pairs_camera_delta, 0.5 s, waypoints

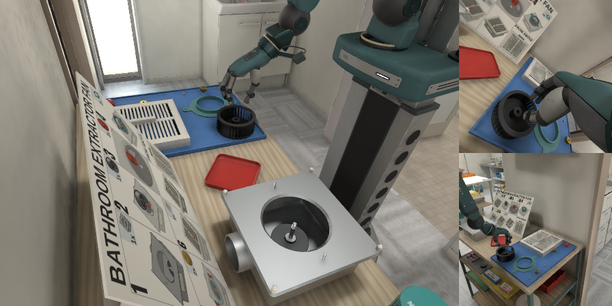R 26 -146 796, -13 78 61, -95 7 -30, 30, tips 15 25 125, 21 69 125, 4 69 125. Base. Camera 496, 5 -77 -64

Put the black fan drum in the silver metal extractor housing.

position x=-3 y=+48 z=+38 rotation rx=+0.0 ry=-0.4 rz=-0.3 grip=+1 thumb thumb_x=+0 thumb_y=+0 thumb_z=+0 index index_x=+0 index_y=+0 index_z=-1 middle middle_x=+0 middle_y=+0 middle_z=+0 | base forward=+0 left=+0 turn_left=+0.0
